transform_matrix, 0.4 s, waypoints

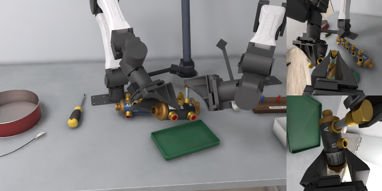R 359 -171 138, 74 36 -56, 42 39 82, 53. L 303 -106 193, -50 -78 -39, -60 63 -50, 19. Camera 999 -386 636, -82 17 -55, 20 98 0
right matrix: -0.517 0.425 0.743 0.359 0.845 0.393 0.362 -0.171 -0.139 0.815 -0.562 0.138; gripper: 0.053
left matrix: -0.628 -0.596 -0.500 0.303 0.017 0.631 -0.775 -0.106 0.778 -0.496 -0.386 0.193; gripper: 0.019

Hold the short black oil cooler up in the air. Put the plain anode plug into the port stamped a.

right matrix: -0.515 0.426 0.744 0.359 0.846 0.394 0.361 -0.171 -0.139 0.815 -0.563 0.138; gripper: 0.042
left matrix: -0.637 -0.591 -0.495 0.307 0.022 0.627 -0.779 -0.107 0.771 -0.507 -0.386 0.190; gripper: 0.009
